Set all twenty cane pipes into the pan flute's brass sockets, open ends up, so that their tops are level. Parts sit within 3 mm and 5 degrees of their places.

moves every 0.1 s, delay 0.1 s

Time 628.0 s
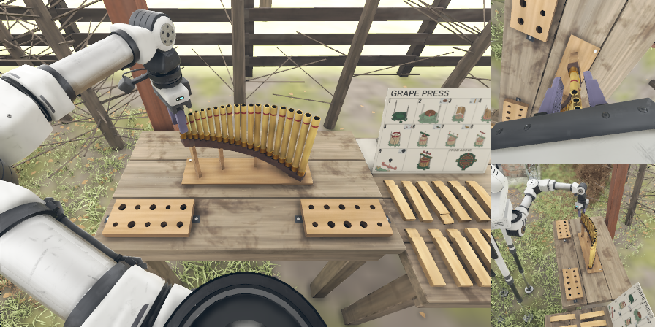C548 R456599370500600500440500580035e423545286 E500549

R485461479e497486478
R485457476e498484477
R486457475e499484476
R489463478e499489481
R492474484e498497489
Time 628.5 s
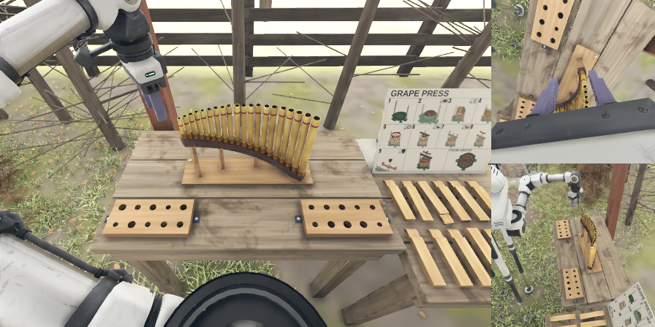C548 R448580360500600500440500580050e422538275 E500549

R496485491e499499495
hold
hold
hold
hold
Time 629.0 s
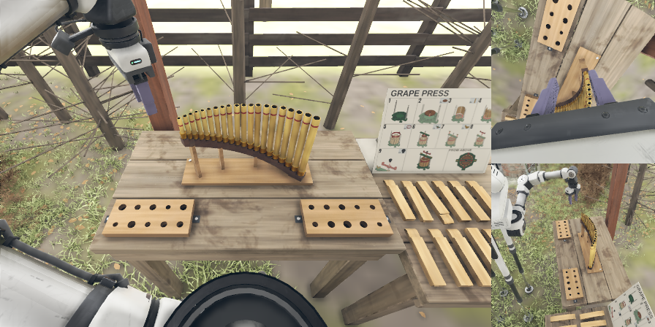C548 R446572356500600500440500580050e421536272 E500549

hold
hold
hold
hold
hold
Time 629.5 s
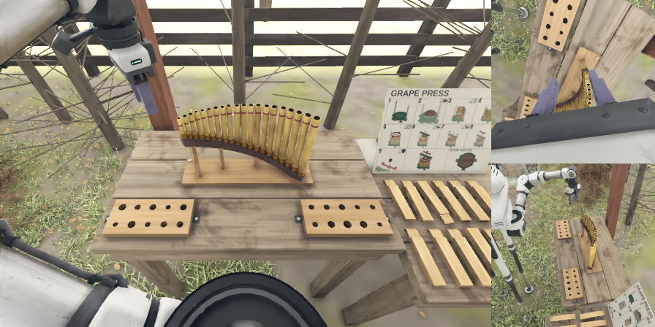C548 R446572356500600500440500580050e421536272 E500549

hold
hold
hold
hold
hold
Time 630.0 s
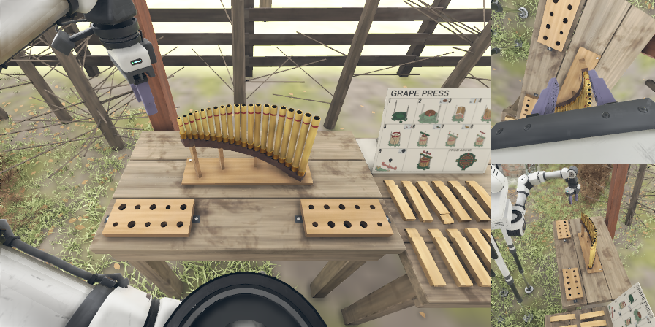C548 R446572356500600500440500580050e421536272 E500549

hold
hold
hold
hold
hold
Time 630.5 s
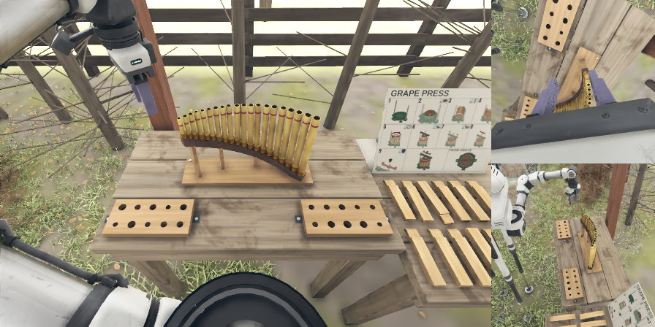C548 R446572356500600500440500580050e421536272 E500549

done
